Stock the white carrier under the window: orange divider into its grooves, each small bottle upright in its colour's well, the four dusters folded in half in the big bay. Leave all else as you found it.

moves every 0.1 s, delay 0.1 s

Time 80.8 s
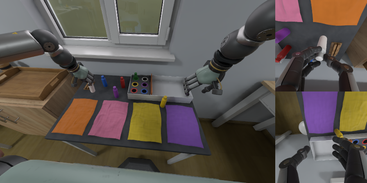C548 R568581329501598518400500509062t500459645i523539646m500539646r477539646e618496263 L416601369504594535400501509015t500513643i523493644m500480647r477493644e371525286 E505548

L513460504500500496500
L518466505500500496500
L528478506e518482514
L537489507
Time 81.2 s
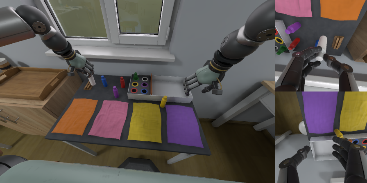C548 R568582329501598518400500509062t500459645i523539646m500539646r477539646e619496263 L423586372510593535401507509015t500513643i523493644m500480647r477493644e376518289 E505548

L543496508
L545499508m500516494
L545499508
L544499507e532491522
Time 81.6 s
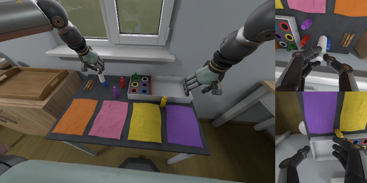C548 R568582329501598518400500509062t500459645i523539646m500539646r477539646e618497263 L441584376509593535401506509015t500513643i523493644m500481647r477493644e387514299 E505548

L544499507e534491521
L544498508e535493521
L544499508500500499500e536495520
L544500507
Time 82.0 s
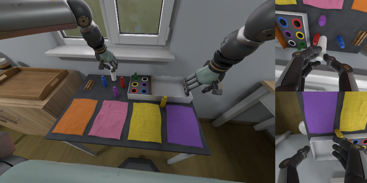C548 R568582329501598518400500509062t500459645i523539646m500539646r477539646e618497263 L460584380509593535401506509015t500514643i523493644m500481647r477493644e402510308 E505548

L543499507
L544499509
L541503512
L539506514
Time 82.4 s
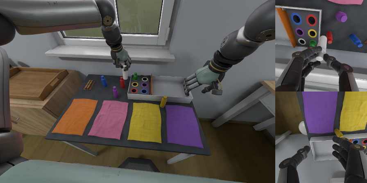C548 R568582329501598518400500509062t500459645i523539646m500539646r477539646e618497263 L479584384509593534401507508015t500514643i523493644m500481647r477493644e419510315 E505548

L539509517
L537510519e546508511
L535510519
L531509517
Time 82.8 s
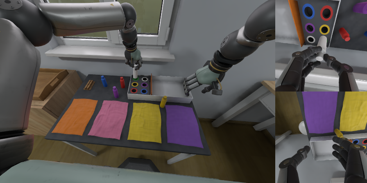C548 R568582329501598518400500509062t500459645i523539646m500539646r477539646e618497263 L496589393509594534401507508015t500514643i523493644m500481647r477493644e438514319 E505548

L527508514
L523508512
L517508509
L511509506t500492498i500501500m500517494
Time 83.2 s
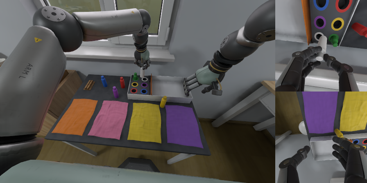C548 R568582329501598518400500509062t500459645i523539646m500539646r477539646e618497263 L507593399509594534401506508015t500514643i523493644m500481647r477493644e452519321 E505548

L506509504
L502510502
L500508500
L499505500
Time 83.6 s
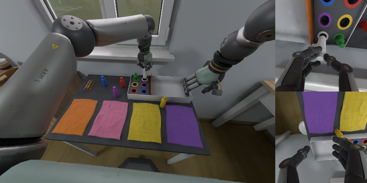C548 R568582329501598518400499509062t500459645i523539646m500539646r477539646e618497263 L510597402509593535401506508015t500515645i523494644m500482647r477493644e455522321 E505548

Lm500515495
Lt500492497
Lr500500501
Lt500493498i500499501
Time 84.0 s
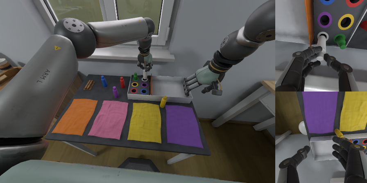C548 R568582329501598518400499509062t500459645i523539646m500539646r477539646e618497263 L510598402509593535401506508015t500515645i523494644m500482647r477493644e455523321 E505548

Lm500514495
Lt500494498m500513495
L498499498i500499500m500511496r500499500
L497499498t500494498i500499500m500510497
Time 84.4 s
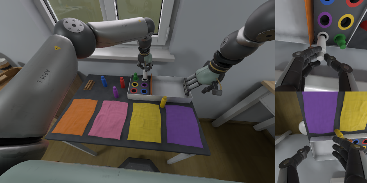C548 R568582329501598518400499509062t500459645i523539646m500539646r477539646e618497263 L510598402509593535401507508015t500516645i523493645m500482647r477492645e455523321 E505548

Lt500495498i500498500r500498500
Lm500509497
Lm500510496
Lm500511496
